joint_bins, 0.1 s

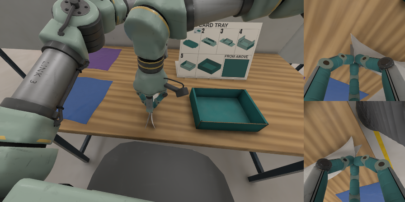R joints 124 5 -101 109 -85 87 128, 350 51 961, 0 0 -100, -55 84 0, 0, tips 0 -9 144, 5 3 143, -6 4 143. L joints 109 5 -106 47 -104 114 -115, 626 68 962, 0 0 -100, -45 -89 0, 3, tips 0 10 144, 7 -4 144, -8 -5 144. Torso joints 240. Base. Head 9 49. Camera 104 12 1273, 65 10 -75, 15 -99 0

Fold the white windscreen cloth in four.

128 129 128 128 128 128 128 0 128 128 128 128 128 128 128 128 128 128 127 128 127 128 128 127 0 128 128 128 128 128 128 128 128 128 128 128 128 128 128 128
